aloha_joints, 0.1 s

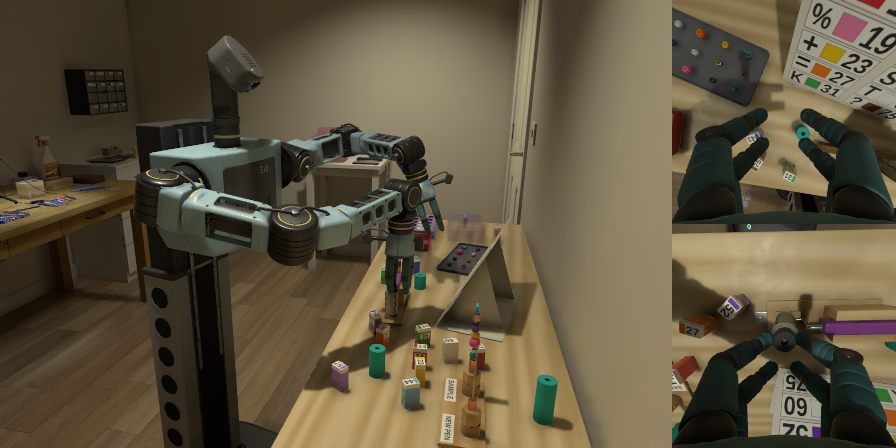R joints 76 -9 -78 67 -109 97 151, 445 120 96, 0 1 -100, -21 98 1, 20, tips 19 -17 132, 19 19 132, -19 15 131, -19 -15 131. L joints -12 96 17 124 -100 80 -31, 442 388 171, 32 13 -94, 38 -93 0, 33, tips 19 25 131, 19 -25 131, -19 -25 131, -19 25 131. Torso joints 656. Base. Camera 826 -926 575, -45 85 -28, 89 46 -1
[-0.211, 1.670, 0.289, 2.159, -1.752, 1.393, -0.545, 0.30, 0.019, 0.025, 0.131, 0.019, -0.025, 0.131, -0.019, -0.025, 0.131, -0.019, 0.025, 0.131, 1.326, -0.161, -1.353, 1.167, -1.898, 1.696, 2.636, 0.18, 0.019, -0.017, 0.132, 0.019, 0.019, 0.132, -0.019, 0.015, 0.131, -0.019, -0.015, 0.131, 0.656, 0.000, 0.000, 0.000]

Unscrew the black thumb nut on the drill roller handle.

[-0.211, 1.669, 0.289, 2.158, -1.752, 1.393, -0.546, 0.30, 0.019, 0.025, 0.131, 0.019, -0.025, 0.132, -0.019, -0.025, 0.132, -0.019, 0.025, 0.132, 1.327, -0.166, -1.355, 1.159, -1.897, 1.694, 2.625, 0.03, 0.019, -0.002, 0.124, 0.019, -0.006, 0.119, -0.019, -0.005, 0.120, -0.019, 0.005, 0.120, 0.656, 0.000, 0.000, 0.000]
